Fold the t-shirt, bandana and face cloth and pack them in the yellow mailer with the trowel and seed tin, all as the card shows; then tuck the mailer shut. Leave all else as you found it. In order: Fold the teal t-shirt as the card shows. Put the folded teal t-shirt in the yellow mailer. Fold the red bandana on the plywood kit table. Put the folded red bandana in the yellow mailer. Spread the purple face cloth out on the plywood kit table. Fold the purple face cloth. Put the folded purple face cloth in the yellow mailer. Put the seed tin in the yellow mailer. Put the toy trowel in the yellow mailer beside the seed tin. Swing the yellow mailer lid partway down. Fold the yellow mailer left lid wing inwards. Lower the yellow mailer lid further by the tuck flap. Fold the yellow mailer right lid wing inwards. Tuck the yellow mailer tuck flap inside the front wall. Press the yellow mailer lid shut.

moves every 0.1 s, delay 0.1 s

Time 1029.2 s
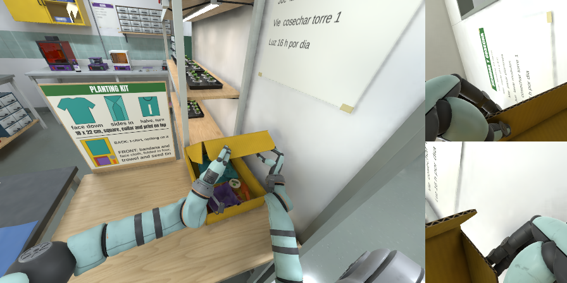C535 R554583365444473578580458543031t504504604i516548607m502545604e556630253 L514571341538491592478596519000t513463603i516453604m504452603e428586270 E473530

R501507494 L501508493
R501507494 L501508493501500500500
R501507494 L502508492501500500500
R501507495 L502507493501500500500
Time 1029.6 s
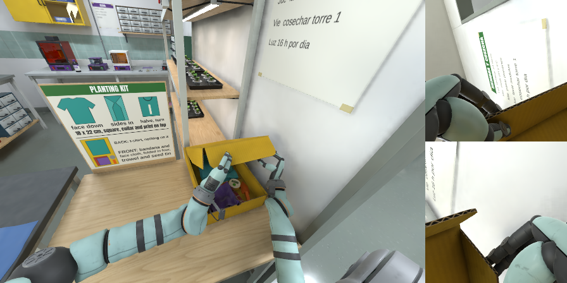C535 R555587363444473578580458542031t504504604i516548607m502545604e556629250 L515575338538489592477595520000t513463603i516453604m505452603e428589269 E473530

Re504499497 L501504495
R500500498
hold
hold
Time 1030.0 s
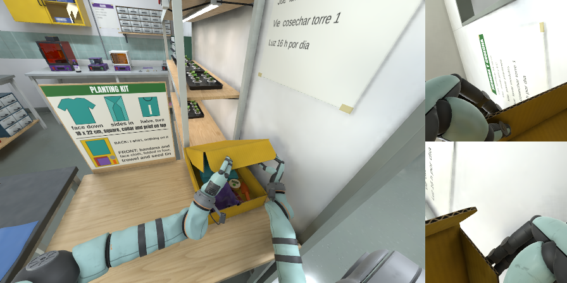C535 R556589362444473578580458543031t504504604i516549607m502545604e557629248 L515578337538489592477595521000t513463603i516453604m505452603e429591268 E473530

R501498495 L499498499
R502497491
R503497489
R503498487
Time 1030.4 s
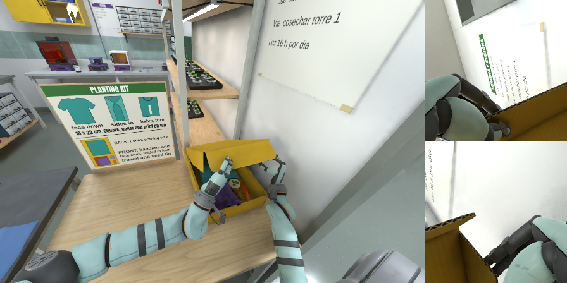C535 R556589360444473578580458543031t504504604i516549607m502545604e558629247 L515578337538489592477595521000t513463603i516453604m505452603e429591268 E473530

R504499485i500501500e508498486
R505499483e510497484
R505498482e509496483
R505498482t501500500e509495482
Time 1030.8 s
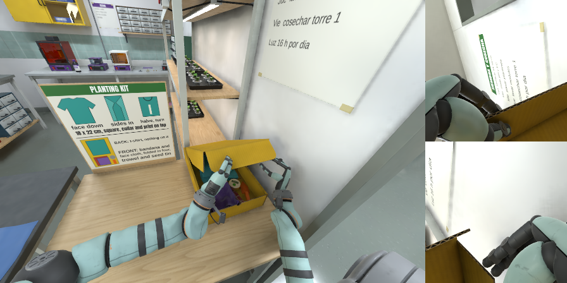C535 R559589353444473578580458543030t504504604i516547607m502545604e561628240 L515577337538489592477595521000t513463603i516453604m505452603e429591268 E473530

R505498481499500500500e510494481
R505498480e510493480
R505499479498500499500e510492479
R505500479497500499500t501499500e510490477 L500499499
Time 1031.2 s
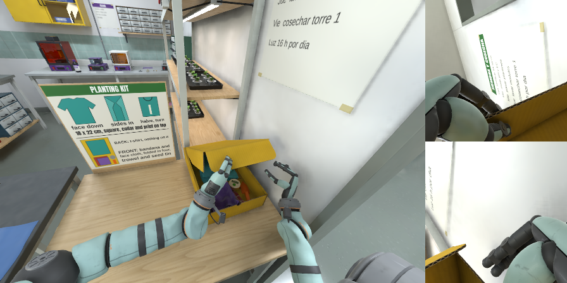C535 R561589346444474579580459543030t505504604i516547607m502545604e565625232 L515577337538489592477595521000t513463603i516453604m505452603e429591268 E473530

R505501479496500499500e510489477 L500503497501500501500
R505502479496500499500 L501507494
R505504480497499499500 L502509493501500501500
R504504480497499499500e513484478 L502508493502500501500
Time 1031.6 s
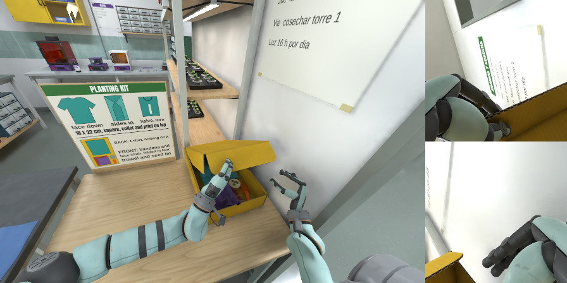C535 R564590336444480580580460546030t506503604i516547607m502545604e569620221 L516580336538488592476595522000t513463603i516453604m505452603e429591268 E473530

R504505480496500498500e511483478 L501508494502500500500
R504506481496500498500 L501509494502500500500
R503507482497500499500 L501509494502500501500t505475486i500519490m499508496
R502507483497500499500 L501509494501500501500
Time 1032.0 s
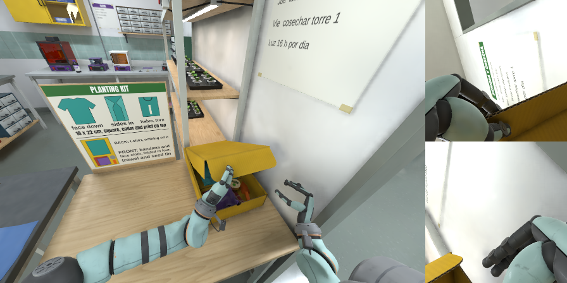C535 R566594328444486581579461548031t506503604i516547607m502545604e573613211 L517584334538485591476594525000t513463603i516453604m504452603e430594267 E473530

R502506484497500499500 L501509494501500501500
R502506485497500499500 L501509495502500501500
R501506486497499499500 L501509495
R500506488498499499500 L501509495501500500500
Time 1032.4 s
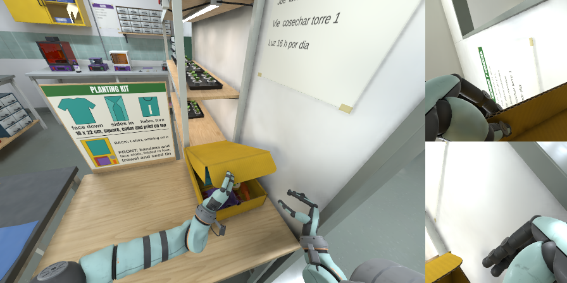C535 R567598322444491582578463550031t506503604i516547607m502545604e575607204 L517589332539484591474593528000t513463603i517453604m503452603e431596266 E473530

R500506490498500499500 L501509495502500500500
R501505491498500499500 L501509495
R500504492 L501509495501500501500
R499503494499500500500 L501508496501500501500
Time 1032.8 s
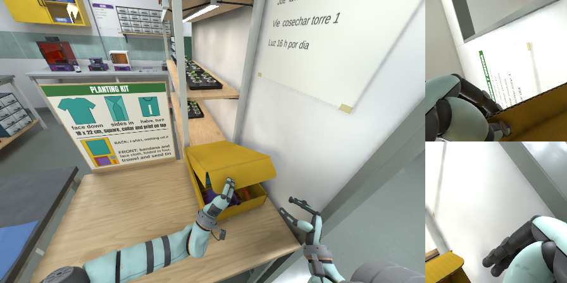C535 R567601318443494582578463551031t506503604i516548607m502545604e576602199 L518594330539482590474592530000t513463603i517454604m503452603e433599264 E473530

L500504497
R500499499
hold
L500499500
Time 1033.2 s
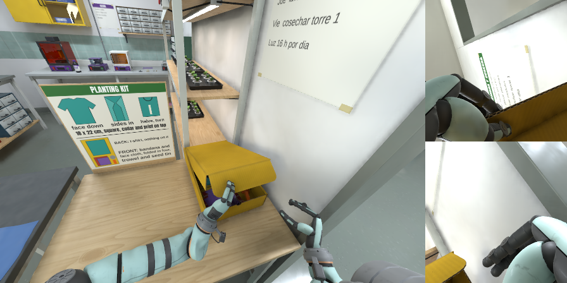C535 R567602317443495582578464552031t506503604i516548607m502545604e576601198 L518596329539481590473591531000t513463603i517453604m503452603e434600263 E473530

hold
hold
Lt503475486
hold
hold
R500499500
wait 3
Lt501486494i500510496m501504498
Lt500501500i500501500m500501500
